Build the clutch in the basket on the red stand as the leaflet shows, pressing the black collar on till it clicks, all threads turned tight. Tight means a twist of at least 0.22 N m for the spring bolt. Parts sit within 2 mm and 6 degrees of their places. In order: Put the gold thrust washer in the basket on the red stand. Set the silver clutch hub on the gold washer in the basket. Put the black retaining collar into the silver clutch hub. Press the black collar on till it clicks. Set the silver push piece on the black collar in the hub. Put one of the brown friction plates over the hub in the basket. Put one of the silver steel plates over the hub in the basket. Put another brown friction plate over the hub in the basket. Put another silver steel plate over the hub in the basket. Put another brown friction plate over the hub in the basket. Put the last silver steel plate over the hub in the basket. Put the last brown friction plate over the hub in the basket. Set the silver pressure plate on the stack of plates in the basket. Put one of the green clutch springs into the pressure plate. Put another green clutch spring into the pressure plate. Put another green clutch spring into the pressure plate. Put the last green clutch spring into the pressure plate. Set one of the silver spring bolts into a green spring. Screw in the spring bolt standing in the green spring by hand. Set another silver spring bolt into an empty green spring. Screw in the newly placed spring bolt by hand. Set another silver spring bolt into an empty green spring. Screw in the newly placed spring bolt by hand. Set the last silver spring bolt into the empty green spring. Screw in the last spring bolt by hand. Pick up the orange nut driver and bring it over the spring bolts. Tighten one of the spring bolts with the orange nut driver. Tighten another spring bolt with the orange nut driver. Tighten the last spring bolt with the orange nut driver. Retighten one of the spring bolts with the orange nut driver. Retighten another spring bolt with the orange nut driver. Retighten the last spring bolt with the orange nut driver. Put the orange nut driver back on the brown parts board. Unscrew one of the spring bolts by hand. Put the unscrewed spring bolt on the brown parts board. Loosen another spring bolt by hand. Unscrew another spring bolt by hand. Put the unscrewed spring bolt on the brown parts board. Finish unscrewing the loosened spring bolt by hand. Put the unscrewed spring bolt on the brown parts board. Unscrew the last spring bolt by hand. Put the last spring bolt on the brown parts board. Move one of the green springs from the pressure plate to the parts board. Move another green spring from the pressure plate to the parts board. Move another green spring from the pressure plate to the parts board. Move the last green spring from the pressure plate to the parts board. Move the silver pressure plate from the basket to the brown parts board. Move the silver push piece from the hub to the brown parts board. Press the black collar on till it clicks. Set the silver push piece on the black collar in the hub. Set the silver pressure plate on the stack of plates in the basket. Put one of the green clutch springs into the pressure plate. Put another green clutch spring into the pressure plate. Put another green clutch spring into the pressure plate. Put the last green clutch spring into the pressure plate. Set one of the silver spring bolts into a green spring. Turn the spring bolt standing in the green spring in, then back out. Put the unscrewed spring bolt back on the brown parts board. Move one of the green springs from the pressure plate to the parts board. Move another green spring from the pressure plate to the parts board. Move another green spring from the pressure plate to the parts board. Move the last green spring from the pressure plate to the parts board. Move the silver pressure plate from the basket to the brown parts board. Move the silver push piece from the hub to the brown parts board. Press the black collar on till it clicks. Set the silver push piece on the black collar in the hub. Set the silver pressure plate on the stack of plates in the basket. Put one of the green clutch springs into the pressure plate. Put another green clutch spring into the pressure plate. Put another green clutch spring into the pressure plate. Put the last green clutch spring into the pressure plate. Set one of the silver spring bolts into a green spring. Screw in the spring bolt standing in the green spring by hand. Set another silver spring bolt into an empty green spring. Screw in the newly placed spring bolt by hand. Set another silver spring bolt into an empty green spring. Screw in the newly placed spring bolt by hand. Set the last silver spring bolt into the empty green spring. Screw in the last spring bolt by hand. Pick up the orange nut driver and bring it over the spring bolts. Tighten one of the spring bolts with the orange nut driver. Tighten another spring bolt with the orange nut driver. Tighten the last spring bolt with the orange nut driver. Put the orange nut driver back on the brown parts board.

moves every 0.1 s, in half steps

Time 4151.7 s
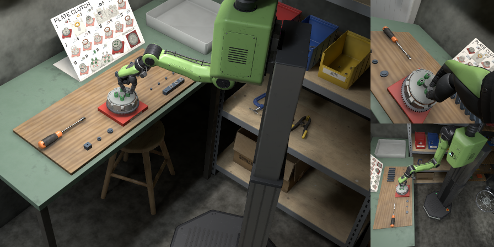C543 R456831657500600500407500537005t515532625i516561626m506544569r490541561e551790634

Rt500495500i501505500m500500503r500500503
Rt496497500i504504500m500500503
Rt491500500i508500500m500500503r500500502
Rt488505500i511496500r500500502
Rt489506500i510494500
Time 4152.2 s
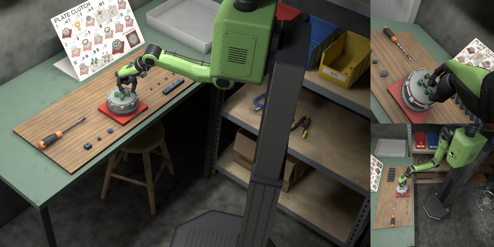C543 R456831657500600500407500537007t504531625i526563626m506544573r490541565e551790634

Rt495507500i504494500m500501501r500500502
Rt502507499i499493499m500501502
Rt506508500i496493499
Rt506504500i496495499r500500501
Rt505503500
